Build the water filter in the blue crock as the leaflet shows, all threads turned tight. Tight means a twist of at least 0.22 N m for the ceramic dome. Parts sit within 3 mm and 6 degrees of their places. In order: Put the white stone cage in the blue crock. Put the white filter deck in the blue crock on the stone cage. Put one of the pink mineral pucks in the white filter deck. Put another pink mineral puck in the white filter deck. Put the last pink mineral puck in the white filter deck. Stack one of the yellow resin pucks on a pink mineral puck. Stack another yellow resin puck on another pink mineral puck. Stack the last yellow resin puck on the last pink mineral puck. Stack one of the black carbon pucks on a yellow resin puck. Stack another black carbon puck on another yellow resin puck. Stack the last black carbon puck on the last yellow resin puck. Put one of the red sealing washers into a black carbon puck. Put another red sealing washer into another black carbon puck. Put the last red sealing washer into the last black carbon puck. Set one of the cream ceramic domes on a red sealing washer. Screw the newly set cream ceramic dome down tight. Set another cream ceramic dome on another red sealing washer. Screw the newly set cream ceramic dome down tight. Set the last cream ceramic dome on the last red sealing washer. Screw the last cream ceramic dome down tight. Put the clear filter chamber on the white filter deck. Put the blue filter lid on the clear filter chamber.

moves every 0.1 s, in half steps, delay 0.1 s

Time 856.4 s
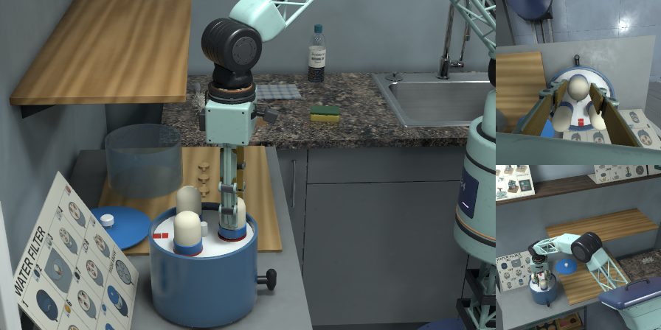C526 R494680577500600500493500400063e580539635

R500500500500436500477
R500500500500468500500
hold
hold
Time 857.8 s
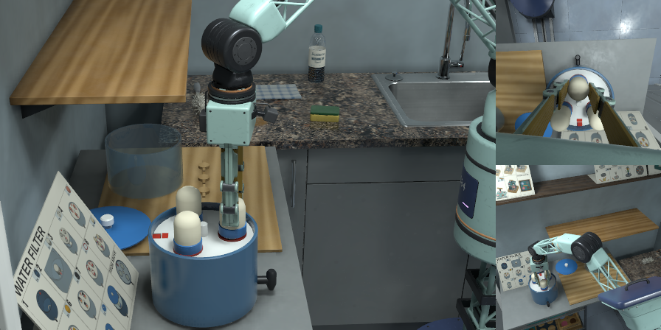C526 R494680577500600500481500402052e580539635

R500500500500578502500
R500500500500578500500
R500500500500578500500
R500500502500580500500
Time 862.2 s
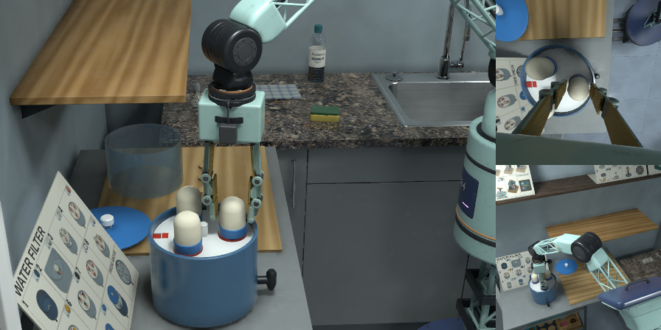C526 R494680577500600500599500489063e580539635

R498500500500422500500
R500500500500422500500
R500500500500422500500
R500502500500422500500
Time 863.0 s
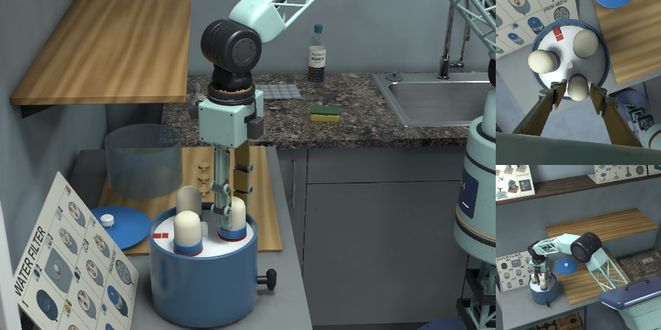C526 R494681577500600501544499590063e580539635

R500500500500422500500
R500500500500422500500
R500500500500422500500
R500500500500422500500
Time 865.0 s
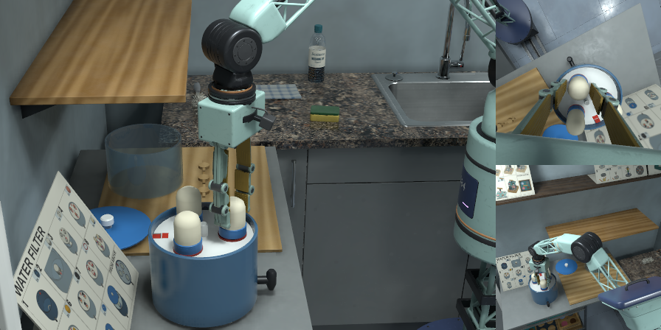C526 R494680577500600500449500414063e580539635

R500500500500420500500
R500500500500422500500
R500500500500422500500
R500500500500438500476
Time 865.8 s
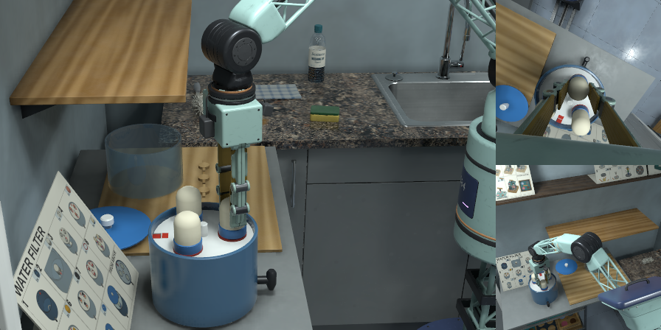C526 R494681577500600500536500407052e580539635

hold
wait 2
R500500500500534500500
R500500500500570500500
R500500500500580500500
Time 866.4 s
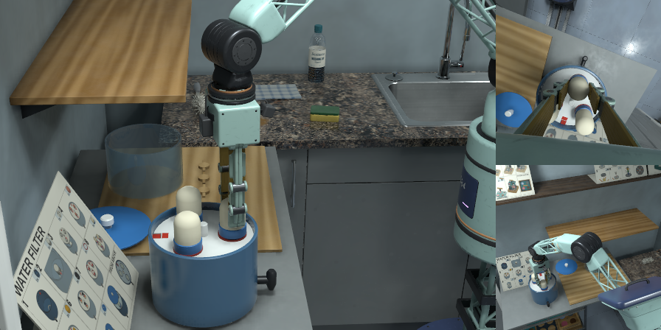C526 R494681577500600500519500402051e580539635

R500500500500580500500
R500500500500580500500
R500500500500580500500
R500500500500580500500
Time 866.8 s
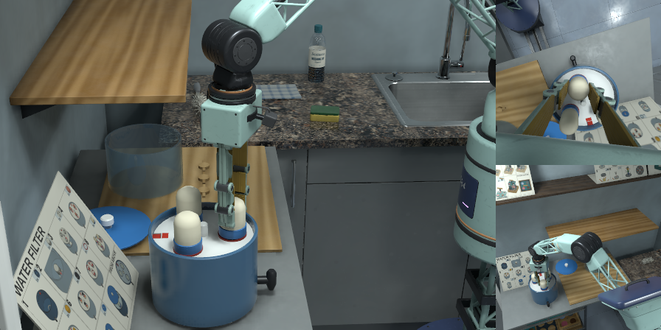C526 R494681577500600500465500406051e580539635

R500500500500580500500
R500500500500580500500
R500500500500580500500
R500500500500580500500
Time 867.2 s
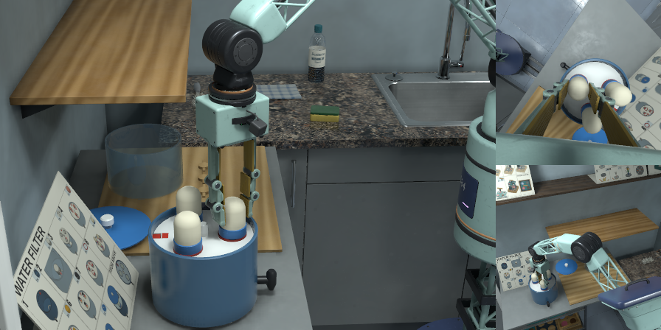C526 R494681577500600500413500451051e580539635

R500500500500580500500
R500500500500580500500
R500500500500580500500
R500500500500580500500
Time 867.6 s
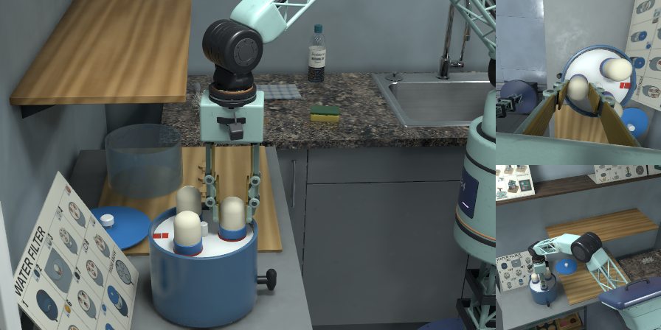C526 R494681577500600500401500511051e580539635

R500500500500580500500
R500500500500580500500
R500500500500580500500
R500500500500580500500
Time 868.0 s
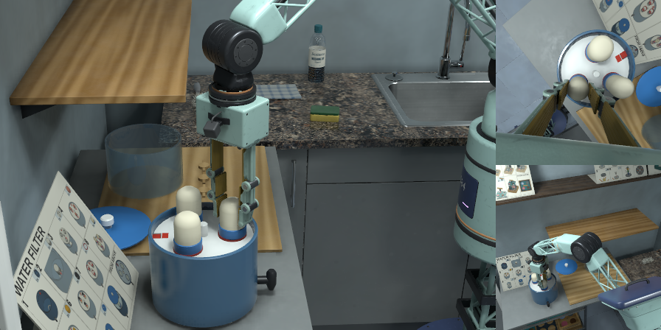C526 R494681577500600500426500567051e580539635

R500500500500580500500
R500500500500580500500
R500500500500578500500
R500500500500578500500
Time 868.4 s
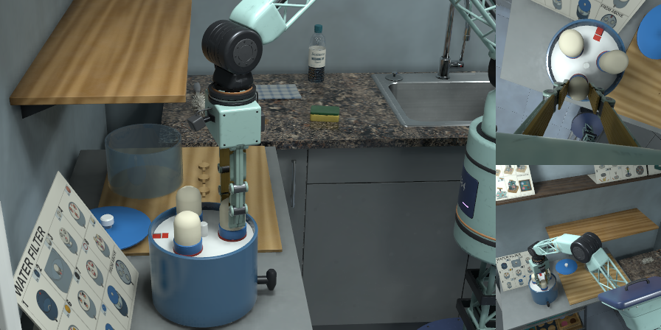C526 R494681577500600500478500598051e580539635

R500500500500580500500
R500500500500580500500
R500500500500580500500
R500500500500580500500
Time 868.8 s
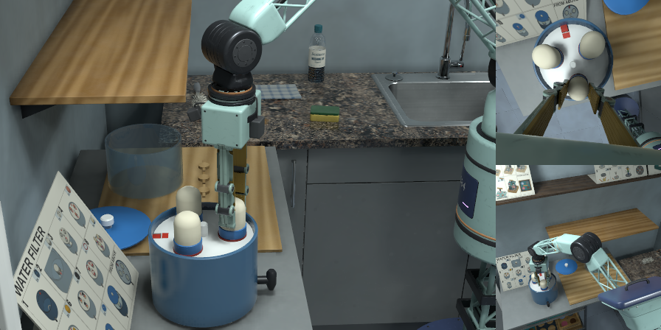C526 R494681577500600500532500595051e580539635

R500500500500580500500
R500500500500580500500
R500500500500580500500
R500500500500580500500
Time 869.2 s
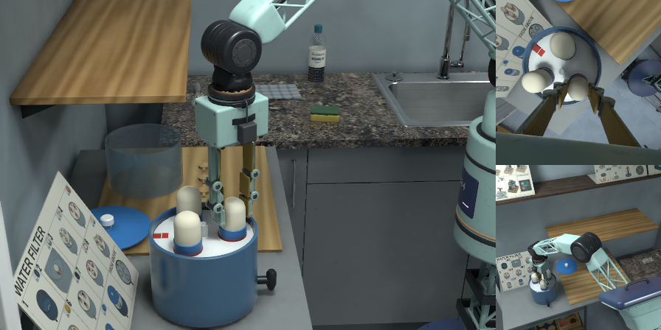C526 R494681577500600500585500552051e580540635

R500500500500580500500
R500500500500576500500
R500500500500566500500
R500500500500554500500
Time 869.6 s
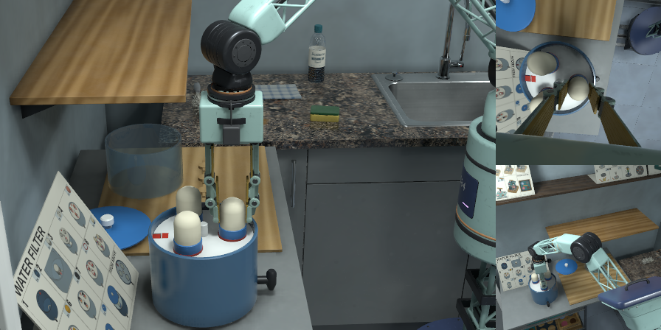C526 R494681577500600500600500495051e580540635

R500500500500540500500
R500500500500530500500
R500500500500524500500
R500500500500518500500
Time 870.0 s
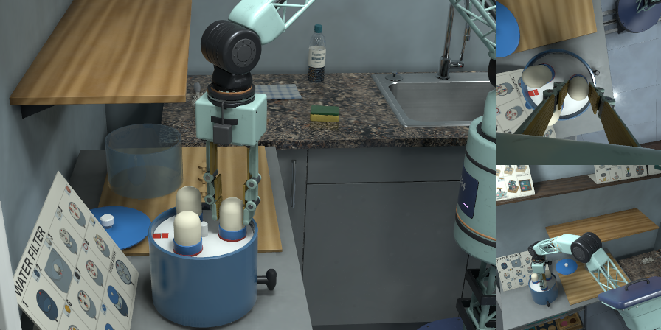C526 R494681577500600500595500470051e580540635

hold
hold
R500500502500506500500
R500500502500510500500
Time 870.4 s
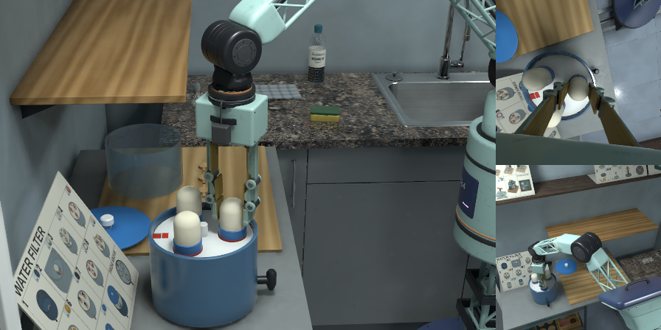C526 R494681577500600500593500463051e580539635

R500500502500512500500
R498500500500512500500
R498500500500510500500
hold
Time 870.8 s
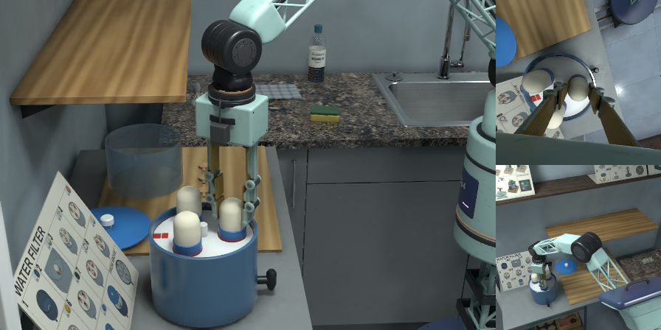C526 R494681577500600499591500458051e580539635

hold
R500500502500510500500
R500500502500514500500
R500500502500512500500
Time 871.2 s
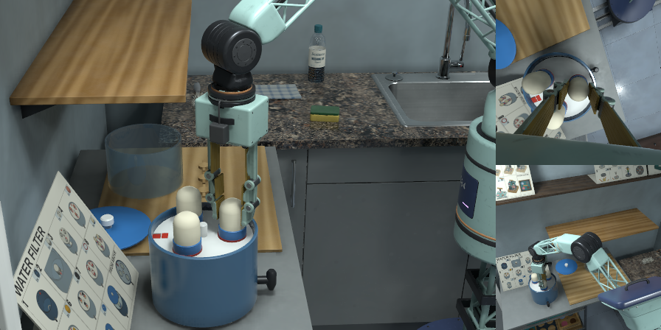C526 R494681577500600499589499455051e580539635

hold
hold
R500500504502500500500
R500500506502496500500
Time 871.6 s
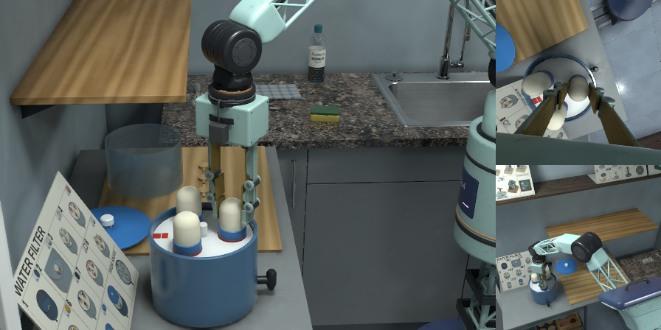C526 R495681577500600499588499453051e580539635

hold
R500500502500498500500
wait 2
R500500498
R500500496
hold
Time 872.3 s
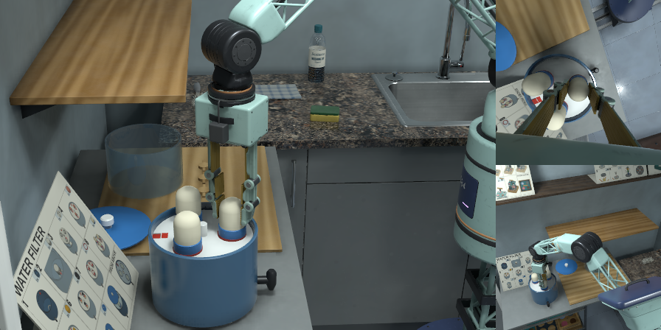C526 R494681577500600500589500454051e580539636

R500500498500500500500
hold
hold
R500500500500500500517
hold
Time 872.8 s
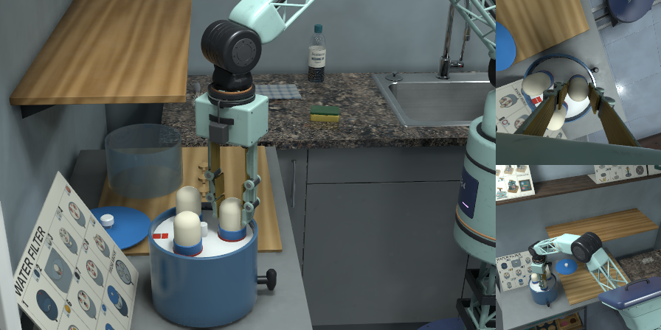C526 R495681577500600500589499454051e580539635

hold
hold
hold
hold
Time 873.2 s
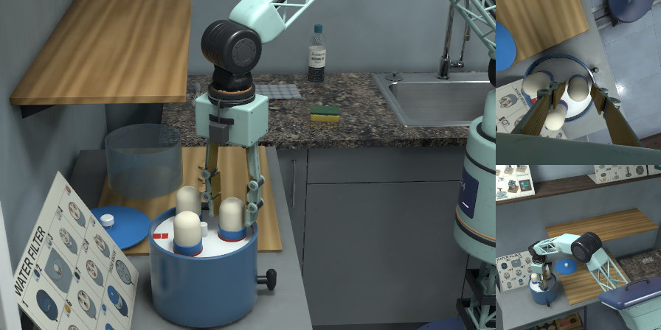C526 R495681577500600500589499454068e580539635

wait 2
R500484500
R500466500
R503450508
R505448520500498498500
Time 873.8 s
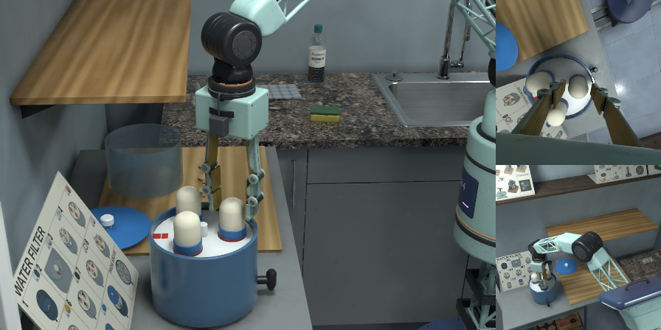C526 R495676577500600500589500454068e581538636

R511454549504490494500
R513464577507482490500
R515472597511468483500
R515476607516454477494
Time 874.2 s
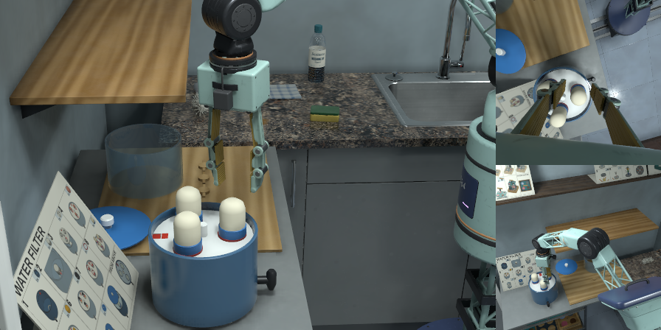C526 R497666590504600503593497464068e584532643

R509482597518446475500
R506486587520444475488
R501492576520442477500
R497494574517442479493
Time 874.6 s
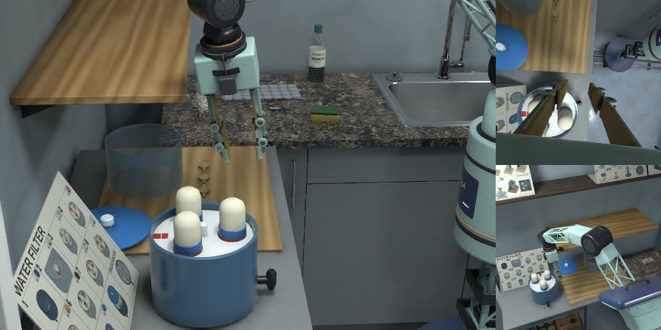C526 R499663608515598515599486498056e581532648

R495496576513442483500
R491498574511440487492
R489500573509438491500
R485504573505436492494
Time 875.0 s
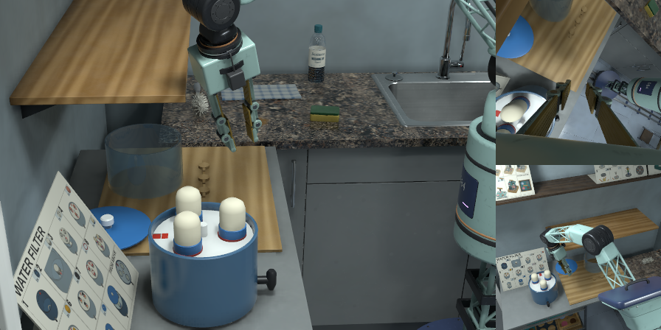C526 R497661626515594531585472544041e579532650

R483506575500436498500
R479508573498438502496
R479512571496440506500
R475516568491440511500
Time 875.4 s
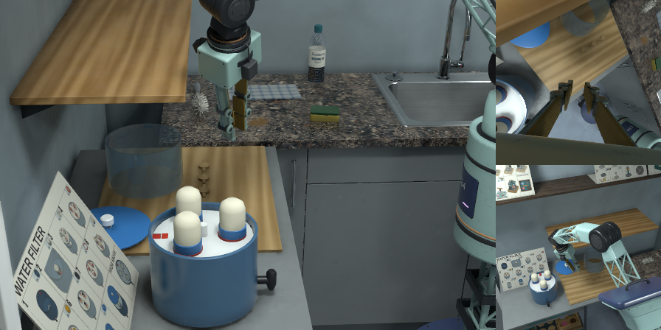C526 R493663642501594534555471578031e584525657

R475518566487440515500
R476518564485440517500
R472522558483444519500
R474522552483450519500
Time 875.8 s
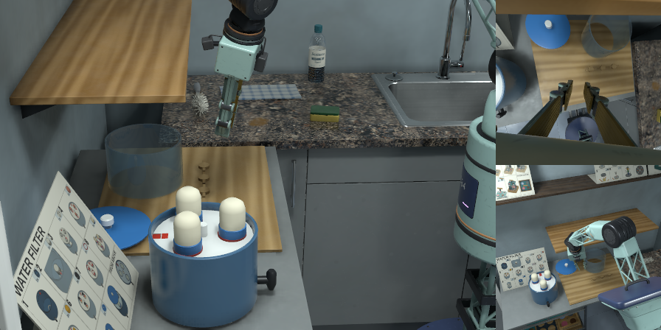C526 R488668657480596520517483597031e592516670

R479518543485458519500
R482516533487466517500
R484512529487470515500
R486510525489476511500
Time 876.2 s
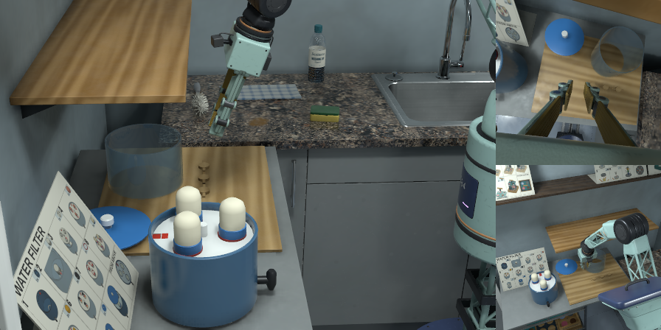C526 R483671665466594504491493599031e596511682

R489510521491482509500
R491510515493484508500
R493508514493486508500
R493506514493488508500
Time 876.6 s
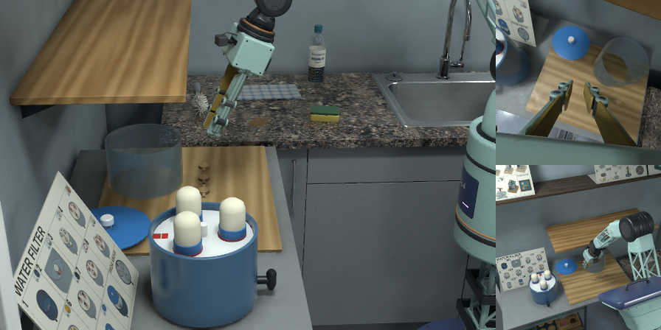C526 R481674669460591492476498597031e595510689

R493506512496490506500
R493506510496490506500
R495504508496490506500
R495504510496490506500
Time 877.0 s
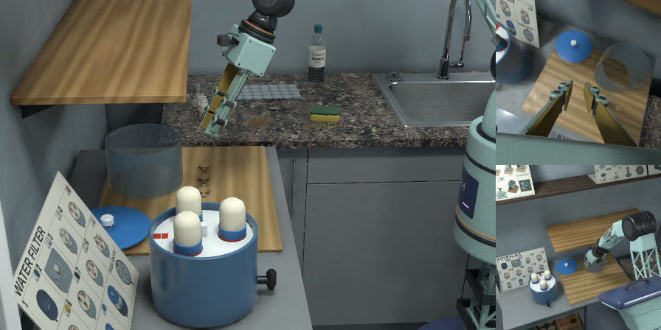C526 R479675672456588485467500595031e593511693

R493504510496488504500
R491506511496488506500
R491506511493488508500
R491506513493486508500
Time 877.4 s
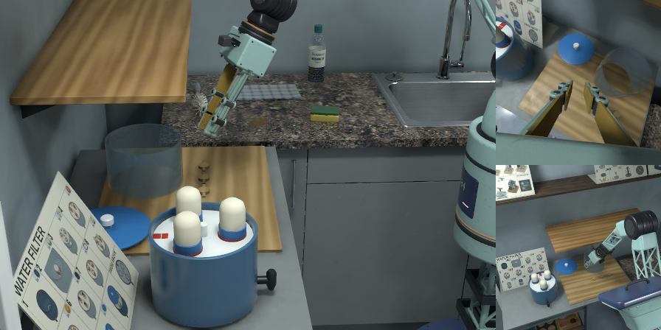C526 R478676674454586479461501592031e592512697

R489506515493484510500
R485510521491480511500
R480514527489476513500
R476518534487472515500
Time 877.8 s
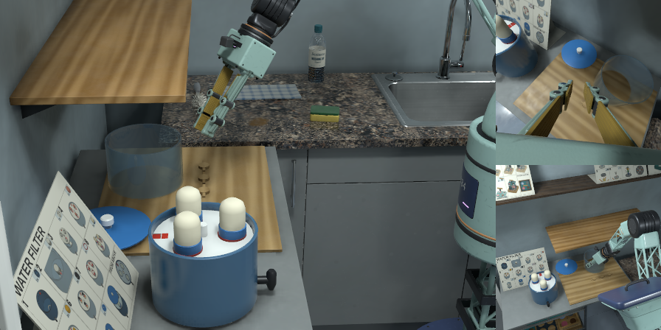C526 R475679678452581468448503585031e588514703

R465526546485464519500
R454536561482460523500
R449544567485464521500
R452544561487472517500
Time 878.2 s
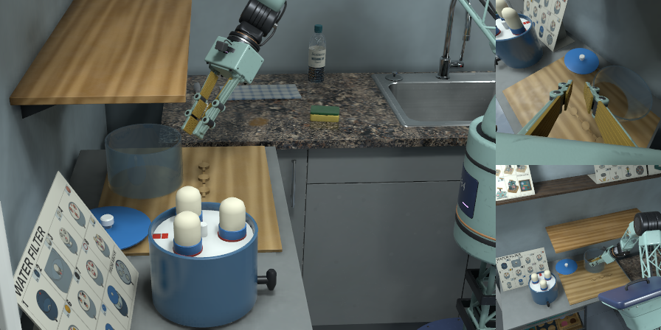C526 R467685689452571448427502568031e575525719

R457540547491484511500
R462538531496494506500
R475528508
R484520497500502502500
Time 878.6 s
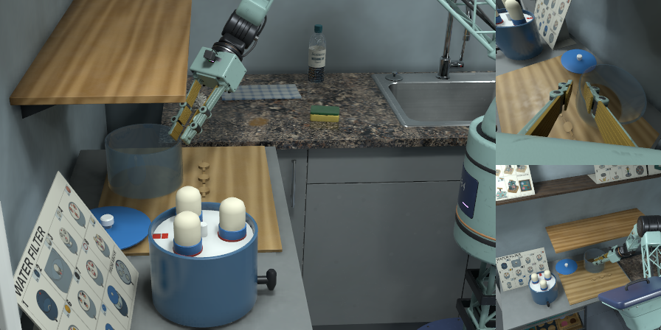C526 R457693698455565438419500559031e562540733

R492510493
hold
hold
hold
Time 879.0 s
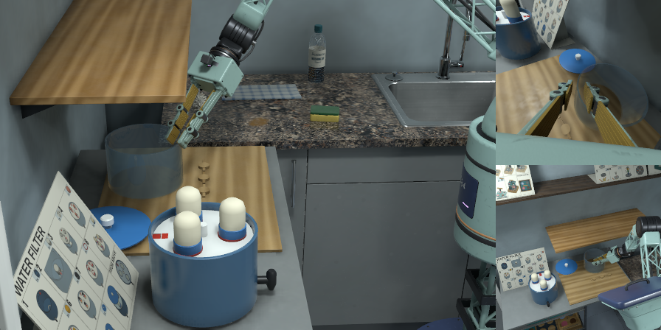C526 R456695697454564439420500560031e559543733

R492506493
R487514485
R483524479
R486526475
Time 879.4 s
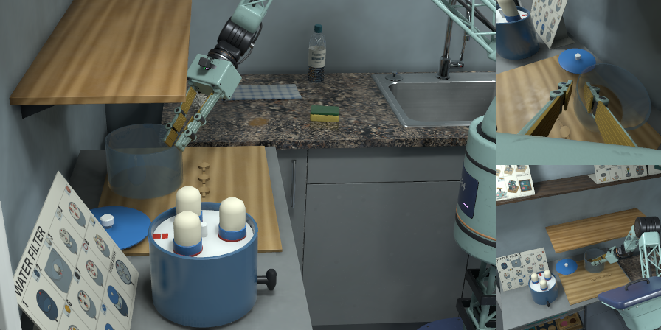C526 R454697695454565439420500560031e558544732

R486526475
R486524477
R487520483
R491514489
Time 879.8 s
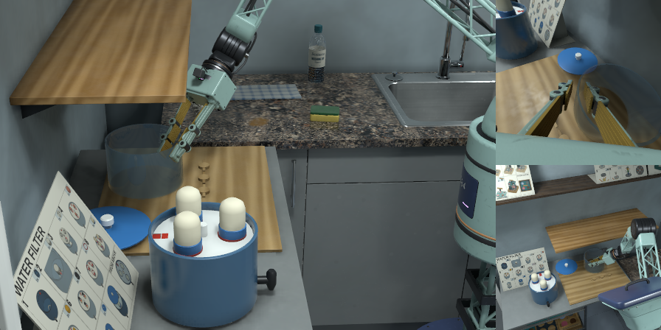C526 R451703690454565439420500560031e553549729

hold
hold
hold
R500500498500500500469
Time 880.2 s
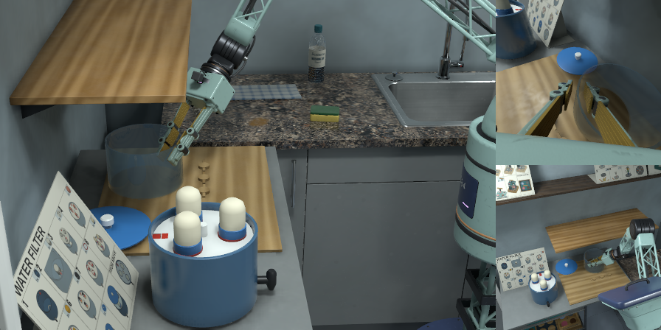C526 R450704689454564439420500560031e552550728

hold
hold
hold
hold
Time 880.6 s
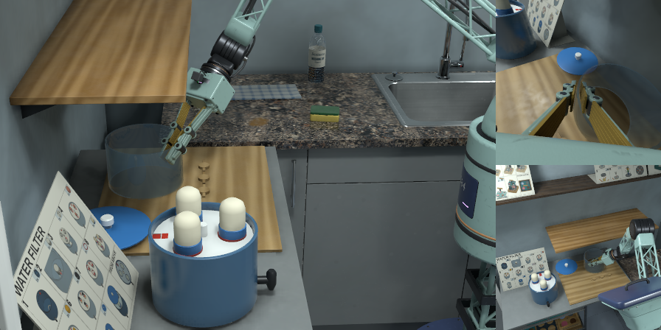C526 R450704689454564439420500560011e552550728

hold
hold
hold
R502484500
R506470496
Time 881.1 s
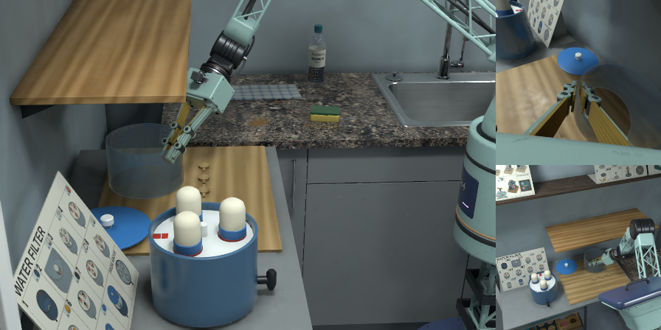C526 R450704689455564438420501560008e552551728

R523464482502498502500
R541466463502496500500
R558468444502494498500
R571468433500490496500
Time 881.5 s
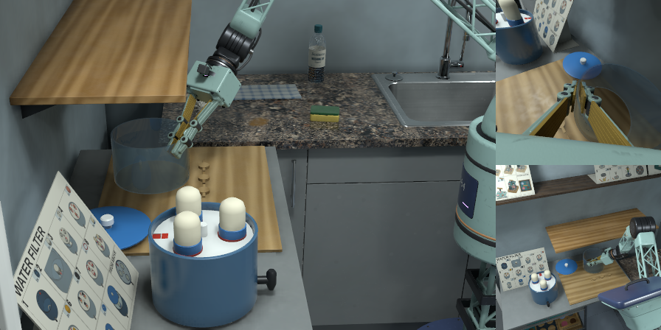C526 R455698684455564438420501559008e557544725

R571468425500488496500
R569468425500488496500
R566464422499488492500
R562462420499490488500
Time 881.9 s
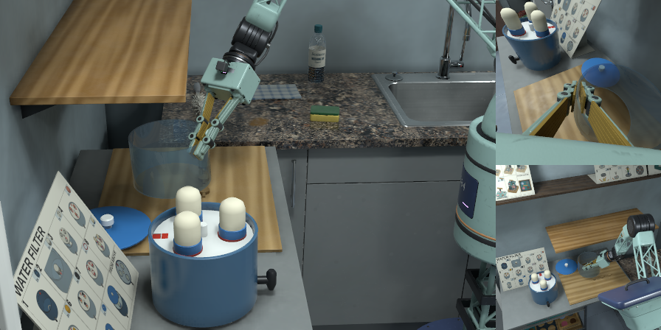C526 R472690667462566436416504554008e564534716

R558460418499492480500
R554454418502494476500
R543454425506498474500
R537458430508502472500
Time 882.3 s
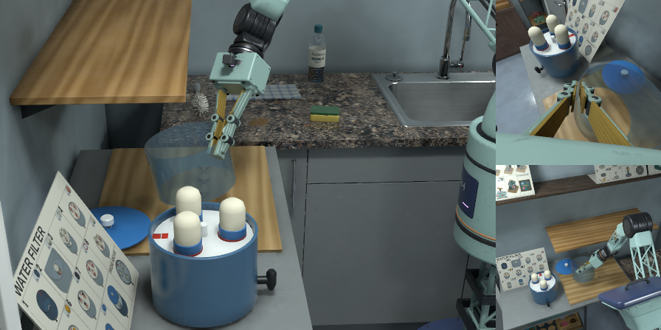C526 R485681649476572435417519552008e573526705

R531462434512504475500
R526464438516506477500
R524462440517510481500
R524462442521512485500
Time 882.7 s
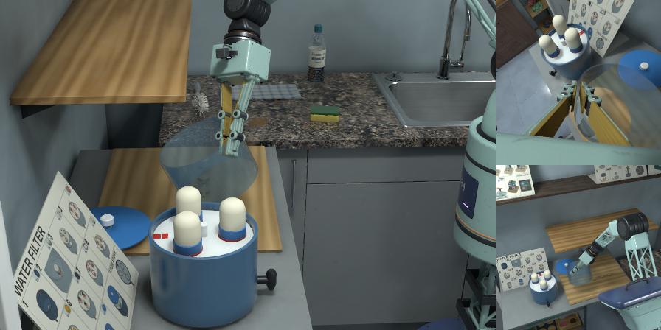C526 R492674635490582444425530559008e581520693

R524462440523512490500
R520462439525514492500
R518464439524516494500
R518464439524516500500
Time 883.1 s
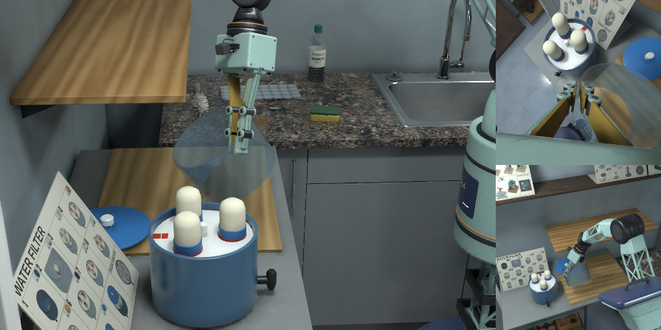C526 R497666622493592461436525573008e590514681

R518466439524518504500
R518466439523520510500
R516466439521520511500
R516466439519520515500
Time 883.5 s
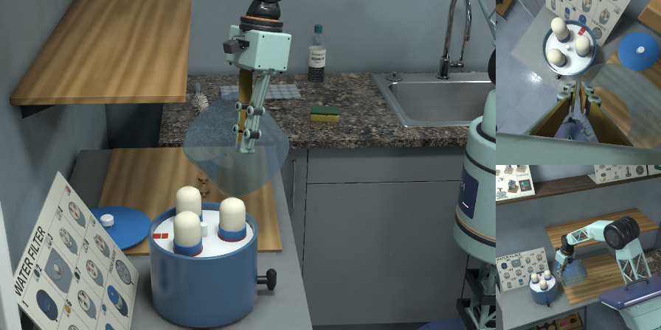C526 R500660611487597478446512583008e600511669

R512468441517520517500
R512468439515520521500
R510470439512520525500
R508472438508518527500
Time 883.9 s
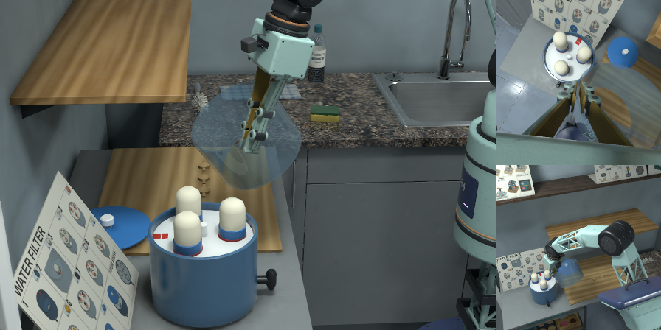C526 R504653598473596494460495592008e610509658

R504472438504518528500
R500472438500516530500
R494472437496514530500
R486474437494514532500
